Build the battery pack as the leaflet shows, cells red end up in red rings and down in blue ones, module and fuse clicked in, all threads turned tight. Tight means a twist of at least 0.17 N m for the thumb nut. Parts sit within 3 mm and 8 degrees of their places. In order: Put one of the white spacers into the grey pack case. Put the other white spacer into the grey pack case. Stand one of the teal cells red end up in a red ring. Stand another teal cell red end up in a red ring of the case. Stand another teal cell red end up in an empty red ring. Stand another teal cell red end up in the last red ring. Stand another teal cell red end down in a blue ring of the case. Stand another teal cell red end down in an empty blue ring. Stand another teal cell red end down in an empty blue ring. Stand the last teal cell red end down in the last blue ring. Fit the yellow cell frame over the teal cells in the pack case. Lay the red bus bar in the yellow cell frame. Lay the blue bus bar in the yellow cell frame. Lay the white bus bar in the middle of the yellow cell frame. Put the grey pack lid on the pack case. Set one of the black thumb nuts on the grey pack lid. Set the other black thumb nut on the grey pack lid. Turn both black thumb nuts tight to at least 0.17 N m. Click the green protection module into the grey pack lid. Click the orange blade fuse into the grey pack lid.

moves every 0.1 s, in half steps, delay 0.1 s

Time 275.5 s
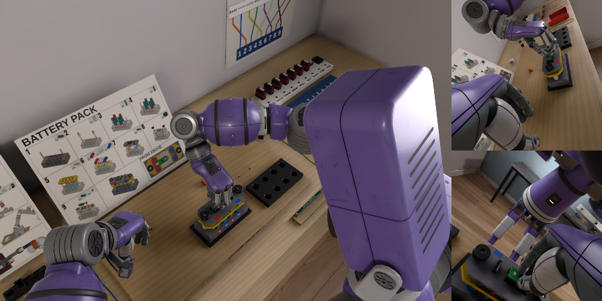C547 R500687379499599487570491429002t515538624i523556626m507556625r490540566e551635395 L456673337500600500470500405027t515474625i524432625m507432626r490459566e457639244

hold
Rm499501501
hold
Lt500504501i500495502m499503497
Lt500515502i498482503m499516486
Lt499528500i496472501m499523468
Lt500531498i493471497m500518459
Rm501502501 Lt500523497i494481496m501507467
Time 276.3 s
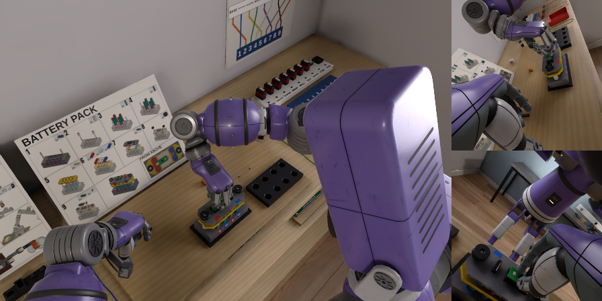C547 R500687379499599487570491429003t515538624i524555626m506556625r490540566e551635395 L456673337500600500470500405043t515489627i522413628m505450609r490459566e457639244

Ri500501500 Lm501502485
Li498498499m500500494
Rt501498501 Lm500500497
Ri499500500 Lt500501500
Rm500501501
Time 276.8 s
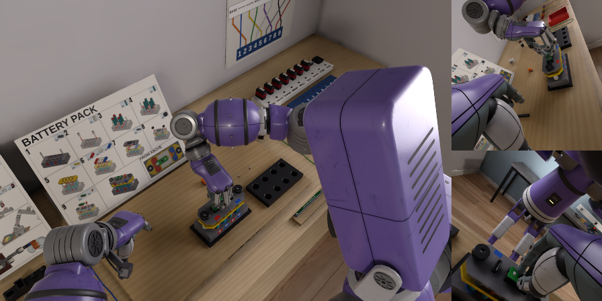C547 R500687379499599487570491429003t515538624i524556625m506556625r490540566e551636395 L456673337500600500470500405070t515512623i515396624m506457575r490459566e457639244

hold
hold
R500502502500502500500t501494501i500503500m500504501e504494502 Lt500497501i500503501
R502488502500508500500t501491501i500507500m500508501e508486506 Lt500492502i500508501
R508472506502520500500t501490501m500508501e520478516 Lt500489501i500512500
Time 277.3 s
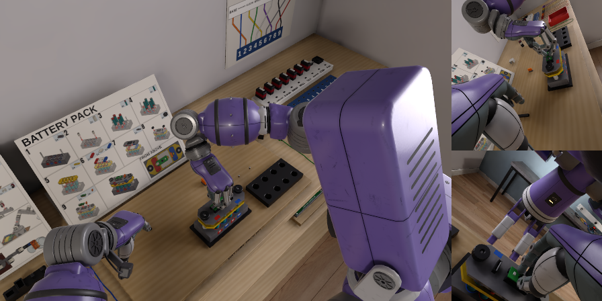C547 R500686379499599487568491427010t516534625i523559625m506560626r490540566e552634395 L456673337500600500470500405065t515509624i515401626m506457575r490459566e457640244

R514462512502532500500t500496500i500503500m500502499 Lt500488501i500511500
R522468520502538498500t499501499 Lt500490500i500510500
R528474526502538498500t499503499m500498499 Lt500490500i500512500
R530482530502538500500 Lt500490500i500511500
R532488530500538500500 Lt500490500i500511500
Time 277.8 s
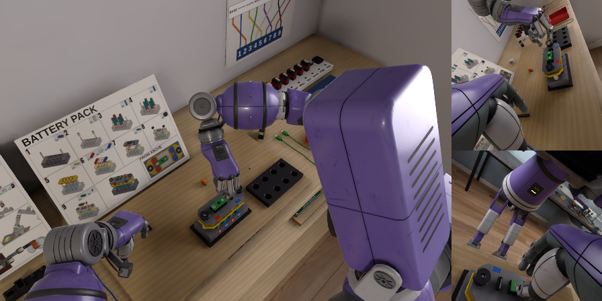C547 R505678385496599491542493410015t515532624i523562625m506562625r490540566e565630403 L456673337500600500470500405038t515492625i515420625m506457575r490459566e457639244

R534492532500540498500e566488526 Lt500491500i500511500
R534494532502540498500 L500500502t500491500i500505500
R534496532502538498500 L506504512500496500500t500491500i500505500
R534500532502538498500 L512512526500488500500t500499499i500504499
R534496534502540498500 L522516552500478500500t501491498i501514497m500499498r500500499
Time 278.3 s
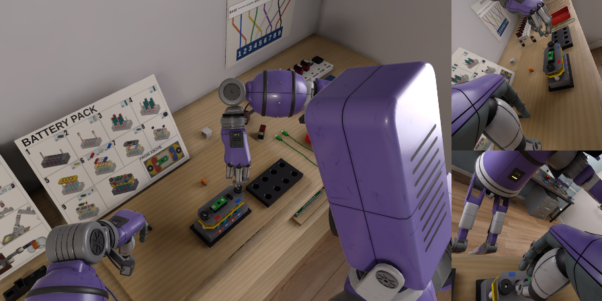C547 R513677392495600493511494401015t515532624i523562625m506562625r490540566e579628408 L456674339500600500472500404021t515479625i515430626m506457574r490459566e457639244

R532496532500538498500 L532522572500470500500t500496500i500501500m500499500r501500500
R532496532500538498500 L540528586500466500500t500491499i500505499m500500499
R532498532502538498500e562492506 L542528592500464500500t499501500i499494501m500500501r500500501
R532496532502538498500e562492502 L542528592500462500500t499501501e494508592
R534496532500538498500e562498500 L542528592502462502500t500503501e500504596
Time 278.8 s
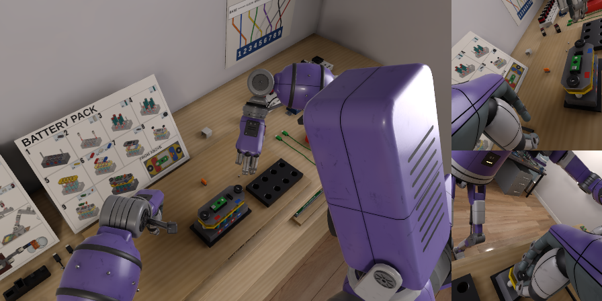C547 R522677401495600497476496403015t515532624i523562625m506562625r490540566e595628411 L465681359501600499499499400013t515473624i515435625m506456574r490460566e454641259

R534494534500538500500e562496498 L542526596502462502500e508502602
R534500532500538498500 L540532594500462502500e516510606
R532496532502540498500 L542530596500460502500e526510614
R532496532500540498500 L542530594502460500500e534514610
R532498532500538498500 L542530592502462500500e544514610
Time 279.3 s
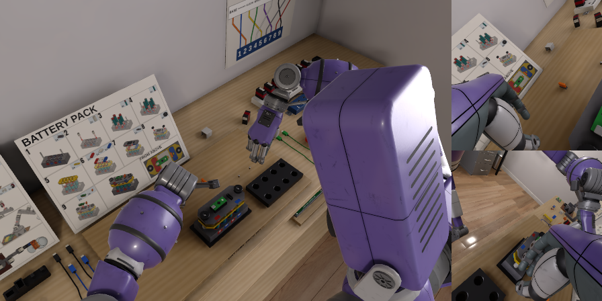C547 R531675411496600499441497419015t515532624i523562625m506562625r490540566e614627410 L477688386501600500537499407016t515475625i515432625m506456574r490459566e459643292

R532496532500538496500 L540530592500462502500e554512608
R532498532500538496500 L538528588500464502500e562512604
R534496532500540498500 L538526584500466502500e568512596
R534496532500540498500 L530520568500472502500e562510576
R532496532500538498500 L522516548502480502500e550506556
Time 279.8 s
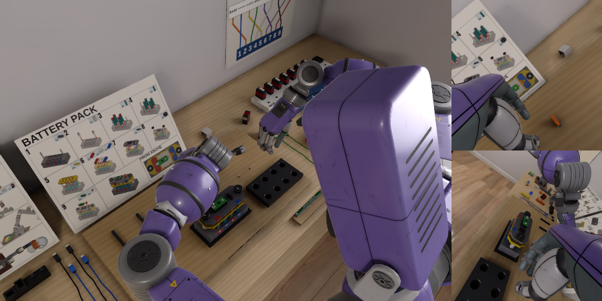C547 R540674419498600500417499445015t515532624i523562625m506562625r490540566e626628407 L486695408501600499563499422016t515475625i515432625m506456574r490459566e474646318

R532496532500538498500 L514512532502486500500
R530498530500536498500 L508508520500490500500
R524498524498528498500 L504504510
R518498518498520498500
hold
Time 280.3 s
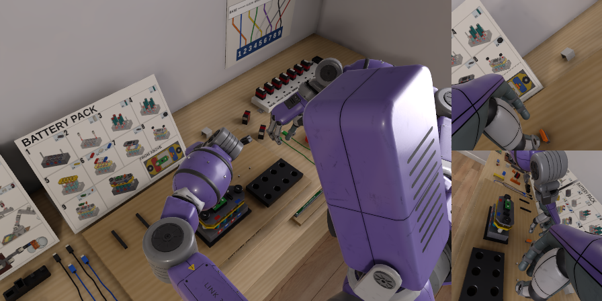C547 R546674426500600499405500470015t515532624i523562625m506562625r490540566e634630404 L488697413501600500569499427016t515475625i515432625m506456574r490459566e479647323

hold
R500500500502500500500
hold
hold
L500516500
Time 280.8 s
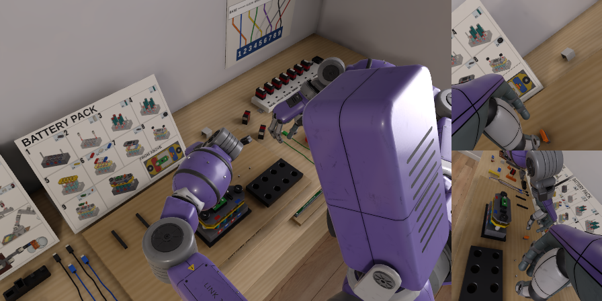C547 R547673427500600500404500472015t515532624i523562625m506562625r490540566e635630404 L488697413501600500569499427016t515475625i515432625m506456574r490459566e479647323

L500532500500498500500
L502544500500496500500
L502544500
L500538500
L500524500t500496500i500502500
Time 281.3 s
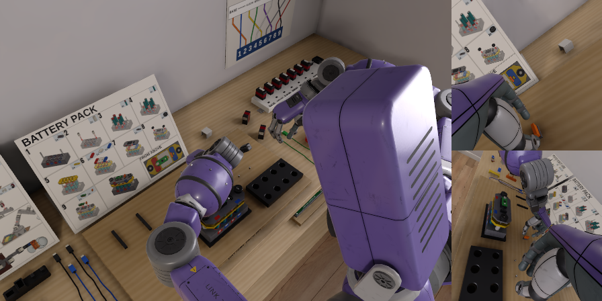C547 R547673427500600500404500472015t515532624i523562625m506562625r490540566e635630404 L488706413501600500570499428016t515475625i515432625m506456574r490459566e480651323

L500514500t500493500i500504500
L500506500
Lt500495500i500504500
Lt500495500i500504500
Lt500497500i500504500
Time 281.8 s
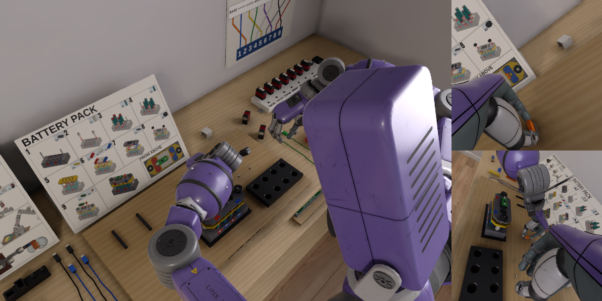C547 R547673426500600500404500472015t515532624i523562625m506562625r490540566e635630404 L488708413500600500570500428007t515468625i515436625m506456574r490459566e481653323

Lt501492497i501507498
Lt502477491i504521492m500500497r500500497
Lt504465482i506533483
Lt505463480i507536480m500500497r500500497
Lt505463481i506537480m500500497r500500497
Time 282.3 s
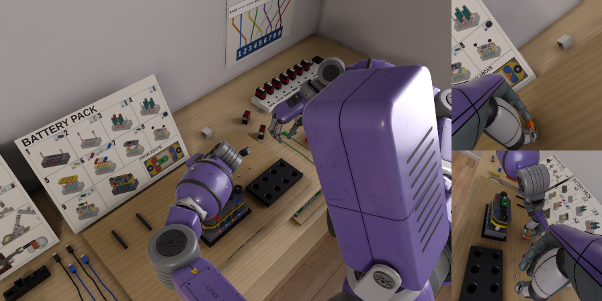C547 R547673426500600500404500472015t515532624i523562625m506562625r490540566e635630404 L488708413500600500570499428003t514465624i517438625m506456571r490459563e481653323

Lt506464481m500500497
Lm500500497r500500497
L500498500m500500497r500499497
L502486498
L504468494t507464481m500500497r500499497
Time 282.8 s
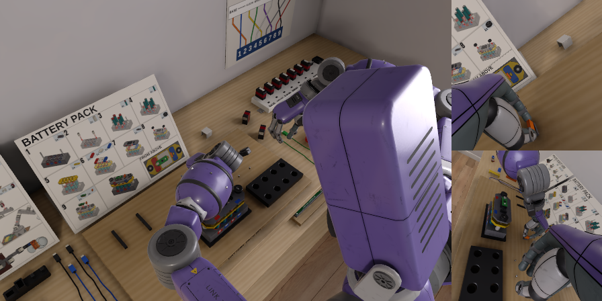C547 R547673427500600500404500472015t515532624i523562625m506562625r490540566e635630404 L488707413500600500570500428003t514465624i516438625m506456567r490459559e481653323

L514446478e482468490
L528430460m500500497r500499498e472460482
L540424442e470460478
L548426430e472464476
L550430428e476466476
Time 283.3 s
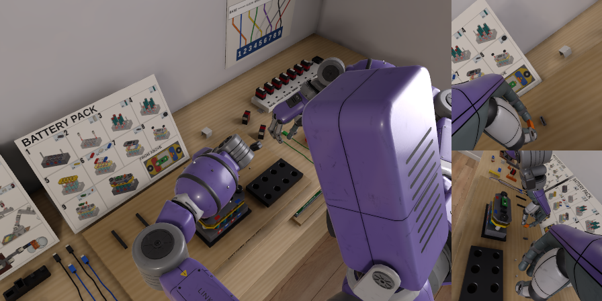C547 R547673426500600500404500472015t515532624i523562625m506562625r490540566e635630404 L496690402500600501570500428003t515465624i516438625m506456563r490457556e474644318

L550438430e484470484
L546452436e490476490
L538470446
L526496464
L514516482
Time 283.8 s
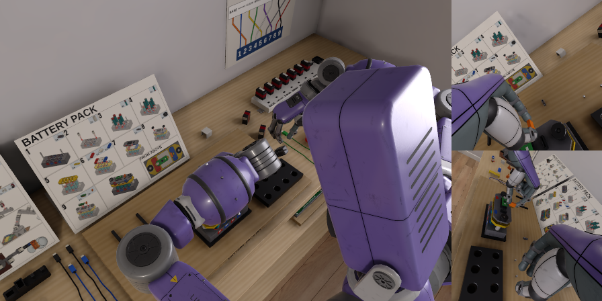C547 R547673426500600500404500472015t515532624i523562625m506562625r490540566e635630404 L507680387500600501570500428003t515465624i516438625m506456563r490457556e471639315

L506524492
L502520498
hold
L500504500
hold
